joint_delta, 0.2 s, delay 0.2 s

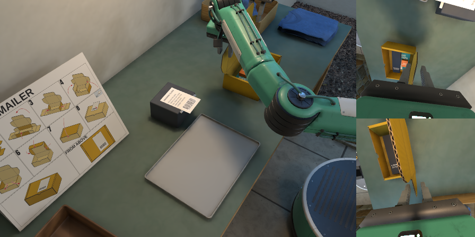R joints 113 13 -113 59 -54 81 -53, 729 -57 181, -2 17 -99, 100 6 -1, 28. L joints 98 35 -84 73 105 -91 -45, 710 200 181, 3 -27 -96, 100 9 0, 28. Torso joints 454. Base. Camera 335 1044 838, 37 -56 -74, -82 -57 1

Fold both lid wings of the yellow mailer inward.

R500499500498500502499488 L499500500499501500499488 B500500500
